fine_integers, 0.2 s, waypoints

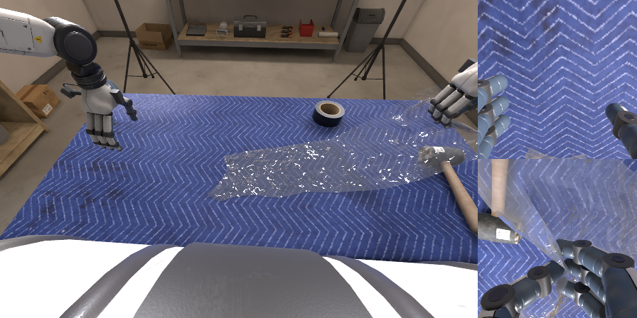R 609 -518 218, 0 0 -100, -20 98 0, 0, tips 0 -3 141, 23 5 144, 0 13 147, -23 5 144. L 550 360 176, 0 0 -100, 99 -14 0, 100, tips 0 60 145, 23 -58 146, 0 -58 146, -23 -58 146. Camera 151 5 580, 61 4 -79, 6 -100 0
60921,-51811,21785,3131,-31255,25,0,0,-260,14103,2303,484,14373,0,1324,14672,-2303,454,14419,54973,36048,17608,-23713,-20521,16,9994,0,5980,14474,2303,-5784,14640,0,-5784,14640,-2303,-5784,14640

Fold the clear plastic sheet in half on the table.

60926,-51912,22184,3120,-31252,40,53,0,259,13857,2303,459,14326,0,320,14364,-2303,393,14403,54993,36055,17588,-23709,-20523,15,9999,0,6020,14501,2303,-5759,14716,0,-5759,14716,-2303,-5759,14716
